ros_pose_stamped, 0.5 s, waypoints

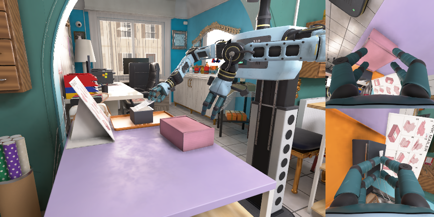R 508 -327 928, 83 16 -53, 52 10 85, 0, tips 18 -4 130, 19 7 131, -19 7 130, -19 -4 130. L 454 135 957, 9 -34 -94, 81 57 -13, 52, tips 19 35 131, 19 -34 131, -19 -34 131, -19 34 131. Base. Camera 908 674 1130, -41 -88 -23, -90 43 -1
right_pose: {position: {x: 0.5079, y: -0.3273, z: 0.9276}, orientation: {x: 0.558, y: 0.673, z: 0.375, w: 0.307}}
right_gripper: {position: 0.0000}
right_thumb: {thumb_x: 0.0181, thumb_y: -0.0040, thumb_z: 0.1295}
right_index: {index_x: 0.0186, index_y: 0.0068, index_z: 0.1306}
right_middle: {middle_x: -0.0186, middle_y: 0.0068, middle_z: 0.1302}
right_ring: {ring_x: -0.0186, ring_y: -0.0039, ring_z: 0.1303}
left_pose: {position: {x: 0.4536, y: 0.1346, z: 0.9566}, orientation: {x: 0.447, y: 0.877, z: -0.133, w: 0.119}}
left_gripper: {position: 0.0524}
left_thumb: {thumb_x: 0.0186, thumb_y: 0.0346, thumb_z: 0.1309}
left_index: {index_x: 0.0186, index_y: -0.0340, index_z: 0.1309}
left_middle: {middle_x: -0.0186, middle_y: -0.0344, middle_z: 0.1312}
left_ring: {ring_x: -0.0186, ring_y: 0.0344, ring_z: 0.1309}
base: {forward: 0.0000, left: 0.0000, turn_left: 0.000}

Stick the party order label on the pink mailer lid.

right_pose: {position: {x: 0.5527, y: -0.3307, z: 1.0036}, orientation: {x: 0.557, y: 0.673, z: 0.376, w: 0.308}}
right_thumb: {thumb_x: 0.0183, thumb_y: 0.0089, thumb_z: 0.1221}
right_index: {index_x: 0.0186, index_y: -0.0158, index_z: 0.1177}
right_middle: {middle_x: -0.0186, middle_y: -0.0139, middle_z: 0.1182}
right_ring: {ring_x: -0.0186, ring_y: 0.0182, ring_z: 0.1165}
left_pose: {position: {x: 0.4534, y: 0.1340, z: 0.9564}, orientation: {x: 0.446, y: 0.877, z: -0.134, w: 0.119}}
left_gripper: {position: 0.0516}
left_index: {index_x: 0.0186, index_y: -0.0337, index_z: 0.1310}
left_middle: {middle_x: -0.0186, middle_y: -0.0347, middle_z: 0.1312}
left_ring: {ring_x: -0.0186, ring_y: 0.0338, ring_z: 0.1314}
base: {forward: 0.0002, left: 0.0000, turn_left: 0.000}
